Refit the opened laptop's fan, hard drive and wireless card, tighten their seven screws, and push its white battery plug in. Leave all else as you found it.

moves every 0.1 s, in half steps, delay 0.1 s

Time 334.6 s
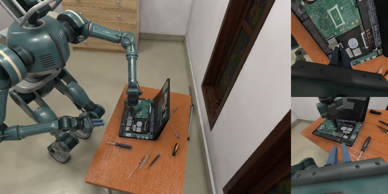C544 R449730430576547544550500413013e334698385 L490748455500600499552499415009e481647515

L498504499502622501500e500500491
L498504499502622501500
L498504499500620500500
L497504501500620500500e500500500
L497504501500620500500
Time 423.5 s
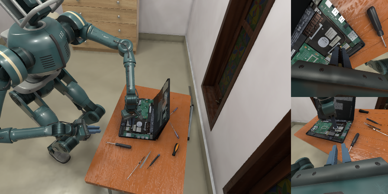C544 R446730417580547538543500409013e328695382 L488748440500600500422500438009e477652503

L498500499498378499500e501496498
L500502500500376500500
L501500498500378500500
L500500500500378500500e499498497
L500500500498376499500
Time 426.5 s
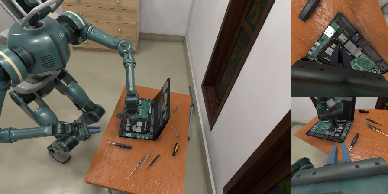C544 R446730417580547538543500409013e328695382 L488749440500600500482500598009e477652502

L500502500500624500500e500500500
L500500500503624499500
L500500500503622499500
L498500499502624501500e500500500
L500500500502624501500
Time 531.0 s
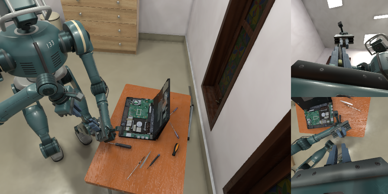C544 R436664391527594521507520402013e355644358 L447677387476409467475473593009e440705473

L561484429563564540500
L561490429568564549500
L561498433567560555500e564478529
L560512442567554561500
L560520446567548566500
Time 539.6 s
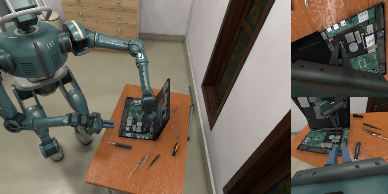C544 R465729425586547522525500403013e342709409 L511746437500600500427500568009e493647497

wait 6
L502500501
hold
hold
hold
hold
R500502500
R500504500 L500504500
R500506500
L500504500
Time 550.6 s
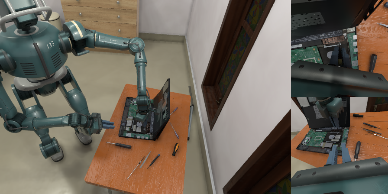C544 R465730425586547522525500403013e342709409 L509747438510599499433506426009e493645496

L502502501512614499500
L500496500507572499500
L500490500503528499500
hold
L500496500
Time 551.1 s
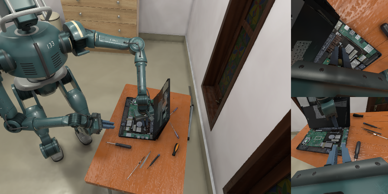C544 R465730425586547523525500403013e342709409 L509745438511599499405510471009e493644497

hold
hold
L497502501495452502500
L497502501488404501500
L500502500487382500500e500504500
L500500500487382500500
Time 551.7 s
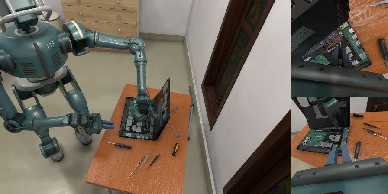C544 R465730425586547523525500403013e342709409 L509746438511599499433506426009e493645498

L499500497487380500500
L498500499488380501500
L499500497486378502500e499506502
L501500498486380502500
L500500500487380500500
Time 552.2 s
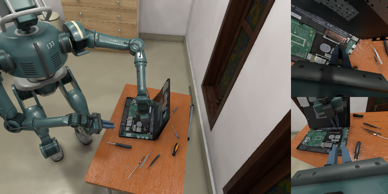C544 R465730425586547522525500403013e342709409 L509745437510599498535495406009e493647499

L500500500488380501500e499504502
L501500498487380500500
L501500498486378502500
L502500501486380502500e500506500
L502500501487380500500
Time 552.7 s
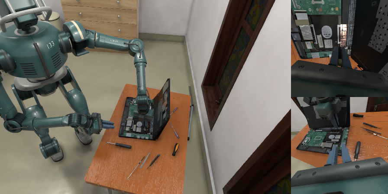C544 R465730425586547523525500403013e342709409 L509746437510599499599490488009e493649500

L501500498487380500500
L500500500486380502500e500504500
L502500501486380502500
L503498499487380500500
L501502503488378501500
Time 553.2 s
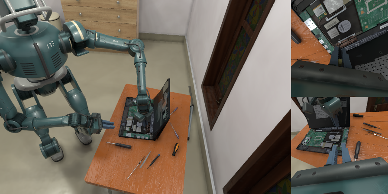C544 R465730425586547523525500403013e342709409 L509745437511599499556495582009e493650500

L501500503487380500500e499506502
L501500503487380500500
L500498500486380502500
L499502502486378502500e499508502
L501504503487380500500
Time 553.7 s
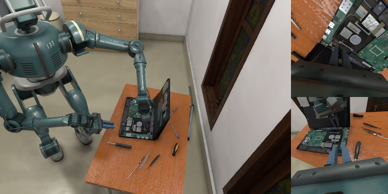C544 R465730425586547523525500403013e342709409 L509746438510599499453506588009e492652502

L500504500487380500500
L499506502488396501500
L499506502497476501500e501500498
L500506500507562499500
L501506498512610499500
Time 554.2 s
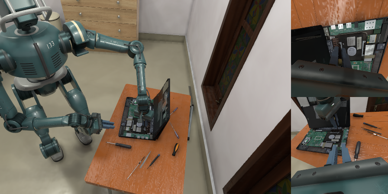C544 R465730425586547523525500403013e342709409 L509747438510599499421509560009e492653502

L501506498513620500500e502494492
L501506498513622500500
L498506499514624498500
L498506499513624500500e502494492
L498506499513622500500
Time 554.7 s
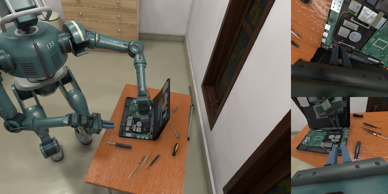C544 R465730425586547522525500403013e342709409 L510747437511599499516499599009e492651500

L498506499513622500500
L496506498513622500500
L496506498513622500500e501492494
L497506501513622500500
L497506501513622500500
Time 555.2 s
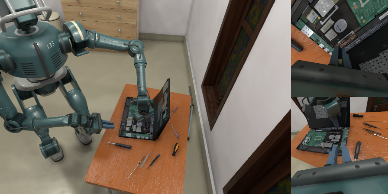C544 R465730425586547522525500403013e342709409 L509747437511599498594490532009e493650499

L497506501514622498500e502494492
L497506501514620498500
L497506501513620500500
L498506504515622500500
L498506504513622500500e502492492
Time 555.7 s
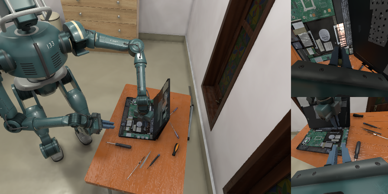C544 R465730425586547522525500403013e342709409 L509747437510599499572491431009e493648498

L498506504514622498500
L498506504514620498500
L499506502514622498500
L501504503515622500500
L501504503515622500500e501492494
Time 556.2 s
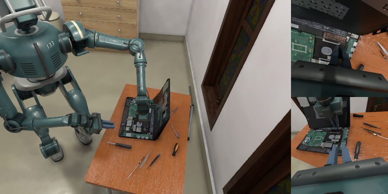C544 R465730425586547522525500403013e342709409 L509747437511599499473502404009e493647498

L501504503513622500500
L501504503514622498500
L501504503512614499500e501494494
L502498501509574500500
L500492500504530500500
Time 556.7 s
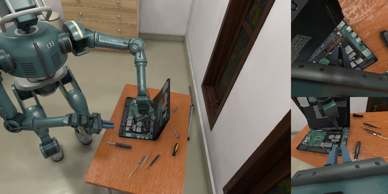C544 R465730425586547522525500403013e342709409 L509747438510599499406509467009e493645497

hold
L500496500
hold
hold
L498500499494452499500
L498500499488404501500
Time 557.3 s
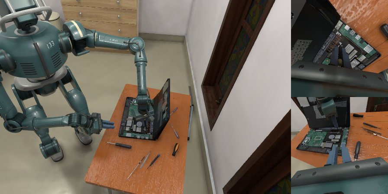C544 R465730425586547523525500403013e342709409 L509746438511599499410509458009e493644497

L498500499487382500500
L500500500488380501500e500502500
L498500499488380501500
L499500497487380500500
L499500497487380500500e499504502
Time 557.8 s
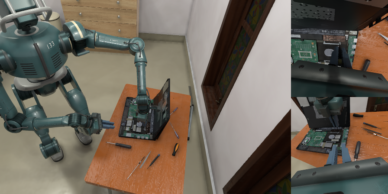C544 R465730425586547522525500403013e342709409 L509745437511599499494500400009e493646498

L500500500486380502500
L501498498487378500500
L500500500487380500500e500502500
L501500498487380500500
L501500498486380502500
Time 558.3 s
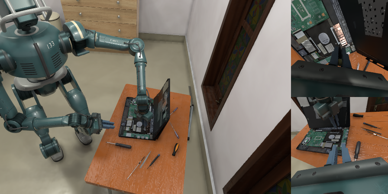C544 R465730425586547523525500403013e342709409 L509745437511599499585490448009e493647498

L502502501488380503500
L502500501487380500500
L503500499487380500500e499502502
L501500498487380500500
L501500498487380500500
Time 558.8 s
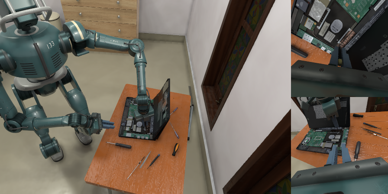C544 R465730425586547522525500403013e342709409 L509746437511599499585492552009e493649499

L501500503487380500500e499504506
L501498503486380502500
L500498500486380502500
L500500500486380502500e499506502
L501502503487378500500
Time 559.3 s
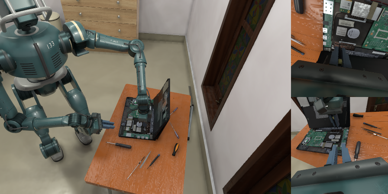C544 R465730425586547522525500403013e342709409 L509745437510599499494502600009e492651501

L501502503487380500500
L499504502487380500500
L499504502487380500500e498506504
L500504500488396501500
L500506500497476501500
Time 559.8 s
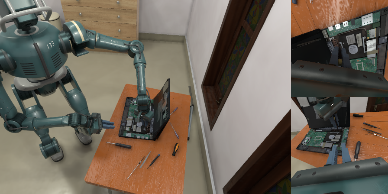C544 R465730425586547523525500403013e342709409 L509746437511599499411510544009e492653502

L500508500507564499500
L501504498512610499500e502494490
L501504498513620500500
L501504498513622500500
L501504498513622500500e502492492
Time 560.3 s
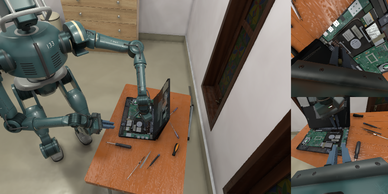C544 R465730425586547522525500403013e342709409 L510747437510599499472504596009e492652501

L499504497513620500500
L498504499514622498500
L498504499512622499500
L498504499513622500500e502494492
L498504499513622500500
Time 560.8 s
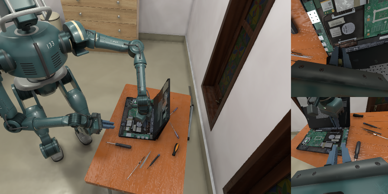C544 R465730425586547522525500403013e342709409 L509747437510599499571493570009e493650499

L498504499513622500500
L498504499513622500500e502494492
L497504501513622500500
L497504501513622500500
L497504501513622500500e502492492
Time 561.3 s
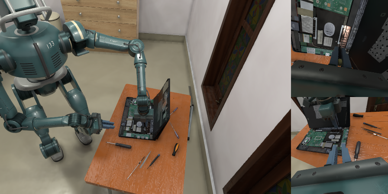C544 R465730425586547522525500403013e342709409 L509747437510599499594490468009e493649498

L497504501513620500500
L497504501513622500500
L499504502513622500500
L499504502513620500500e501494494
L499504502513622500500
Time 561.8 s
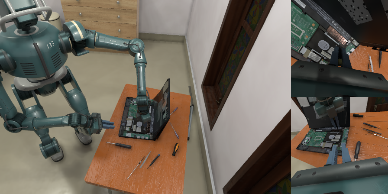C544 R465730425586547522525500403013e342709409 L509747437511599499517497401009e493647497

L499504502513624500500
L501504503513622500500e501494498
L501504503513620500500
L502504501513622500500
L502502501512614499500e501494494
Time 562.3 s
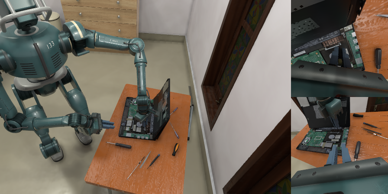C544 R465730425586547522525500403013e342709409 L509747438510599499421508439009e493646497

L500498500507574499500
L500492500503530499500
L500490500
hold
hold
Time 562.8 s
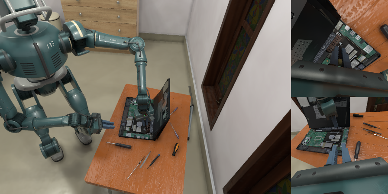C544 R465730425586547523525500403013e342709409 L509745438510599499405510469009e493644497

hold
L497502501496452500500
L497502501490404502500
L497502501488382501500e500504500
L498500499487382500500
L499500497487382500500
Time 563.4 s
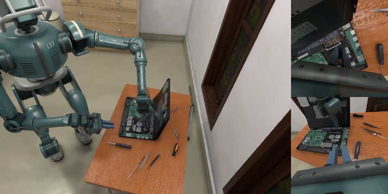C544 R465730425586547523525500403013e342709409 L509746438510599499444505417009e493645497

L501500498487380500500e499504502
L501500498487380500500
L499500497487382500500
L501500498488380503500e499506502
L501500498488380503500
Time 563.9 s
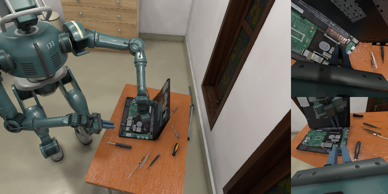C544 R465730425586547523525500403013e342709409 L509746437511599499546494412009e493647498

L501500498487380500500
L502500501487380500500e500502500
L503500499487380500500
L503500499487378500500
L502500501487380500500
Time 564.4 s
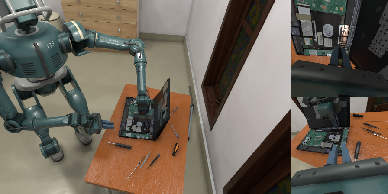C544 R465730425586547523525500403013e342709409 L509746437511599499599489500009e493648499

L502500501486380502500e499502506
L502500501486380502500
L502500501487380500500
L501500503487380500500
L501500503486380502500e499506502
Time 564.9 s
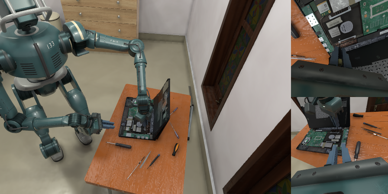C544 R465730425586547522525500403013e342709409 L510746437511599499545496589009e493650500

L501500503486382502500
L499500502487380500500
L499502502488380501500e499506502
L499502502487380500500
L499504502487380500500
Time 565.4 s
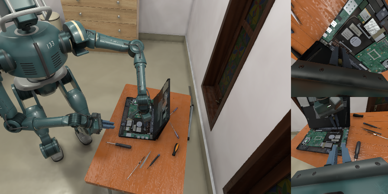C544 R465730425586547523525500403013e342709409 L510746438510599499443507582009e492652501

L499506502488396501500
L500506500497476501500e500500496
L501506498507564499500
L501506498512612499500
L501506498513622500500
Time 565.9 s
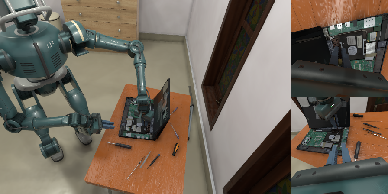C544 R465730425586547522525500403013e342709409 L510747438511599499427508567009e492652501

L501506498513622500500e502494490
L501506498513622500500
L499506497513622500500
L499506497513622500500e501494494
L499506497513622500500
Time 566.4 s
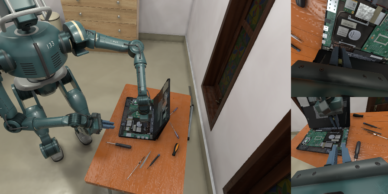C544 R465730425586547522525500403013e342709409 L510747437511599499525498597009e493651500

L496506498513622500500
L496506498513622500500e501494494
L496506498513622500500
L496506500513622500500
L496506500513622500500e502492492
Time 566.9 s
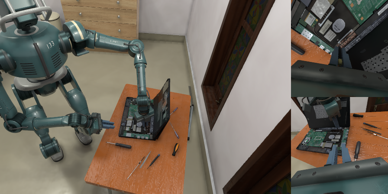C544 R465730425586547522525500403013e342709409 L509747437511599499597490523009e493649498

L497506501513622500500
L497506501513622500500
L497506503513624500500
L497506503513624500500e502494492
L498506504513622500500
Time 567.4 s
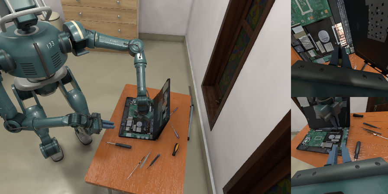C544 R465730425586547522525500403013e342709409 L509747437511599499565492424009e493647497

L498506504513622500500
L498506504513622500500
L499506502513622500500e501494494
L501506503513622500500
L501506503514622498500
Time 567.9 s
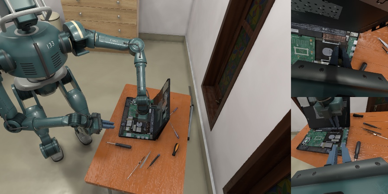C544 R465730425586547522525500403013e342709409 L509747437510599499463503407009e493646497

L501506503514622498500e501496494
L501504503513614500500
L502500501509574500500
L500494500
L500492500500506500500
